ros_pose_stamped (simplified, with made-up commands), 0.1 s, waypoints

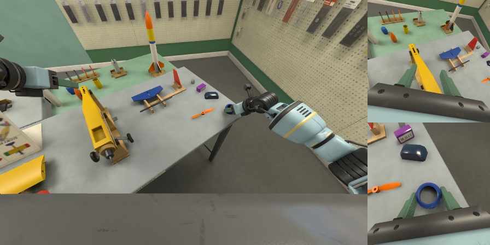R 660 -265 19, 57 28 -77, 45 -89 0, 58. L 523 399 274, 70 -1 -71, 0 -100 1, 59. Base. Head 0 53. Camera 179 0 524, 60 0 -80, 0 -100 0
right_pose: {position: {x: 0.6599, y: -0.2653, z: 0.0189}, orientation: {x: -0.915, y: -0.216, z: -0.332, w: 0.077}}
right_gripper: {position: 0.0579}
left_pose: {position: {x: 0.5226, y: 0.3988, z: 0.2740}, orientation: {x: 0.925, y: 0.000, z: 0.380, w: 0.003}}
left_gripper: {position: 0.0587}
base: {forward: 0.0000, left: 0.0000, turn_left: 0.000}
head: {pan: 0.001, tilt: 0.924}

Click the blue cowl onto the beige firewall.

right_pose: {position: {x: 0.6599, y: -0.2653, z: 0.0229}, orientation: {x: -0.916, y: -0.213, z: -0.333, w: 0.076}}
right_gripper: {position: 0.0488}
left_pose: {position: {x: 0.5207, y: 0.3968, z: 0.2720}, orientation: {x: 0.925, y: 0.000, z: 0.380, w: 0.003}}
base: {forward: -0.0001, left: 0.0000, turn_left: 0.000}
head: {pan: 0.010, tilt: 0.919}
